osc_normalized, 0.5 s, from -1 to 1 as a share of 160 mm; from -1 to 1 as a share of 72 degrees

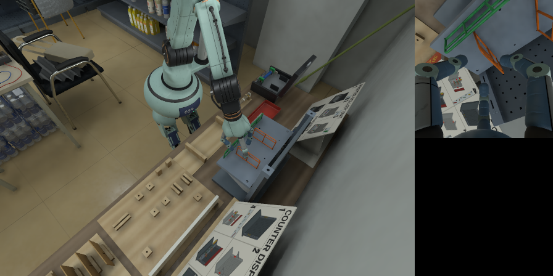R 497 -99 255, 39 10 -92, 77 51 38, 58, tips 0 -37 147, 32 18 147, -32 19 147. Base. Camera 703 -486 898, -41 41 -82, 65 76 5

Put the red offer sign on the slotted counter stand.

[0.117, -0.622, -0.154, 0.006, 0.026, -0.099, 0.15, 0.000, 0.000, 0.000, 0.000, 0.000, 0.000, 0.000, 0.000, 0.000, 0.000, 0.000, 0.000]
